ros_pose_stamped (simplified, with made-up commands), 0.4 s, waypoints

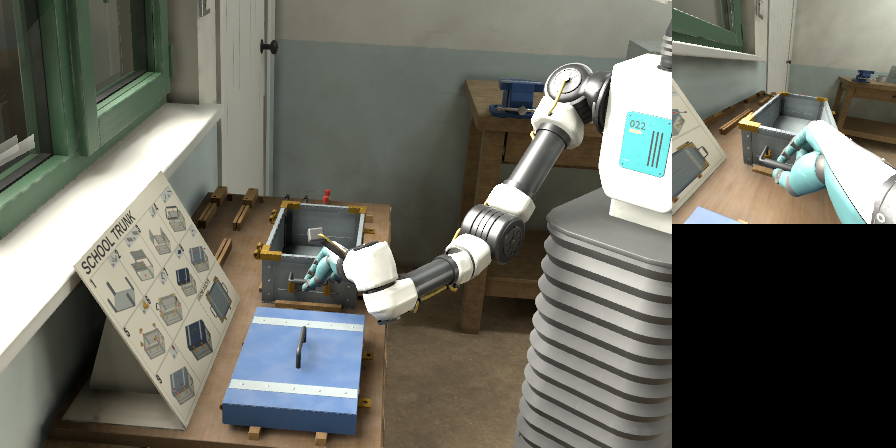R 528 -405 100, 18 -60 -78, -75 -59 28, 0, tips 15 35 124, 16 55 125, 6 44 65, -10 38 59, -21 38 54. Base. Camera 1439 550 765, -66 -65 -38, -71 70 4
pose: {position: {x: 0.5279, y: -0.4054, z: 0.1000}, orientation: {x: 0.867, y: -0.373, z: 0.212, w: 0.254}}
gripper: {position: 0.0000}
thumb: {thumb_x: 0.0149, thumb_y: 0.0348, thumb_z: 0.1243}
index: {index_x: 0.0161, index_y: 0.0554, index_z: 0.1252}
middle: {middle_x: 0.0064, middle_y: 0.0442, middle_z: 0.0653}
ring: {ring_x: -0.0095, ring_y: 0.0379, ring_z: 0.0588}
little: {little_x: -0.0208, little_y: 0.0384, little_z: 0.0538}
base: {forward: 0.0000, left: 0.0000, turn_left: 0.000}

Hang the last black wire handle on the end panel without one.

pose: {position: {x: 0.5279, y: -0.4055, z: 0.0906}, orientation: {x: 0.867, y: -0.373, z: 0.212, w: 0.254}}
thumb: {thumb_x: 0.0160, thumb_y: 0.0494, thumb_z: 0.1192}
index: {index_x: 0.0188, index_y: 0.0396, index_z: 0.1186}
middle: {middle_x: 0.0063, middle_y: 0.0441, middle_z: 0.0651}
ring: {ring_x: -0.0098, ring_y: 0.0377, ring_z: 0.0584}
little: {little_x: -0.0202, little_y: 0.0384, little_z: 0.0540}
base: {forward: 0.0000, left: 0.0000, turn_left: 0.001}
